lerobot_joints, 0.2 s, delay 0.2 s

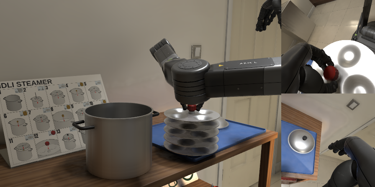R joints 116 4 -61 81 72 -115 70, 436 40 459, 0 0 -100, 100 0 0, 96, tips 15 -12 123, 21 106 124, 4 106 125, -13 107 122, -28 104 102. L joints 77 58 -62 74 116 -106 -89, 445 354 177, 0 -1 -100, 37 93 -1, 27, tips 15 -25 124, 24 -69 126, 7 -65 126, -10 -39 61, -21 -40 56. Torso joints 315. Base. Camera -410 842 403, 93 -32 -18, -33 -95 0
{"right_j1.pos": 116.0, "right_j2.pos": 4.0, "right_j3.pos": -61.1, "right_j4.pos": 81.2, "right_j5.pos": 71.8, "right_j6.pos": -115.0, "right_j7.pos": 69.9, "right_grip.pos": 100, "right_thumb_x.pos": 14.9, "right_thumb_y.pos": -12.0, "right_thumb_z.pos": 123.1, "right_index_x.pos": 21.1, "right_index_y.pos": 105.6, "right_index_z.pos": 124.2, "right_middle_x.pos": 3.9, "right_middle_y.pos": 106.3, "right_middle_z.pos": 125.3, "right_ring_x.pos": -12.5, "right_ring_y.pos": 106.7, "right_ring_z.pos": 121.6, "right_little_x.pos": -28.2, "right_little_y.pos": 104.4, "right_little_z.pos": 102.2, "left_j1.pos": 77.1, "left_j2.pos": 58.1, "left_j3.pos": -61.5, "left_j4.pos": 74.0, "left_j5.pos": 116.5, "left_j6.pos": -105.7, "left_j7.pos": -89.1, "left_grip.pos": 29, "left_thumb_x.pos": 15.2, "left_thumb_y.pos": -24.7, "left_thumb_z.pos": 124.0, "left_index_x.pos": 24.4, "left_index_y.pos": -69.0, "left_index_z.pos": 126.3, "left_middle_x.pos": 6.5, "left_middle_y.pos": -65.4, "left_middle_z.pos": 125.5, "left_ring_x.pos": -9.9, "left_ring_y.pos": -39.4, "left_ring_z.pos": 61.3, "left_little_x.pos": -21.4, "left_little_y.pos": -39.6, "left_little_z.pos": 55.7, "t1.pos": 315.4, "forward.pos": 0.0, "left.pos": 0.0, "turn_left.pos": 0.0}

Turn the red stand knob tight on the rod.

{"right_j1.pos": 115.9, "right_j2.pos": 4.1, "right_j3.pos": -61.1, "right_j4.pos": 81.2, "right_j5.pos": 71.8, "right_j6.pos": -115.0, "right_j7.pos": 69.8, "right_grip.pos": 100, "right_thumb_x.pos": 14.9, "right_thumb_y.pos": -12.0, "right_thumb_z.pos": 123.1, "right_index_x.pos": 21.1, "right_index_y.pos": 105.6, "right_index_z.pos": 124.3, "right_middle_x.pos": 3.9, "right_middle_y.pos": 106.3, "right_middle_z.pos": 125.3, "right_ring_x.pos": -12.6, "right_ring_y.pos": 106.7, "right_ring_z.pos": 121.6, "right_little_x.pos": -28.2, "right_little_y.pos": 104.3, "right_little_z.pos": 102.2, "left_j1.pos": 73.3, "left_j2.pos": 72.6, "left_j3.pos": -62.0, "left_j4.pos": 92.5, "left_j5.pos": 113.4, "left_j6.pos": -77.0, "left_j7.pos": -50.9, "left_grip.pos": 41, "left_thumb_x.pos": 15.2, "left_thumb_y.pos": -20.4, "left_thumb_z.pos": 124.0, "left_index_x.pos": 24.1, "left_index_y.pos": -75.0, "left_index_z.pos": 125.2, "left_middle_x.pos": 6.6, "left_middle_y.pos": -73.9, "left_middle_z.pos": 124.9, "left_ring_x.pos": -9.9, "left_ring_y.pos": -39.4, "left_ring_z.pos": 63.4, "left_little_x.pos": -21.4, "left_little_y.pos": -39.6, "left_little_z.pos": 57.8, "t1.pos": 315.2, "forward.pos": 0.1, "left.pos": 0.0, "turn_left.pos": 0.0}
